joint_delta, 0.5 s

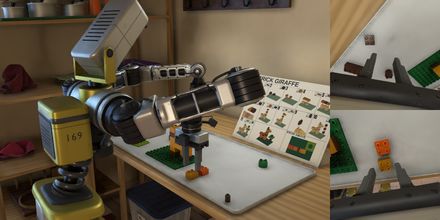R joints 116 41 -120 134 -84 69 79, 303 -139 53, 0 0 -100, 14 -99 0, 45. L joints 94 24 -88 68 -88 95 -10, 547 139 103, -1 0 -100, -81 -59 1, 39. Torso joints 318. Base. Camera -346 -1005 549, 52 81 -27, 84 -54 -3

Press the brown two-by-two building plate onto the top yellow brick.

L454443483318471446515500 B500500500
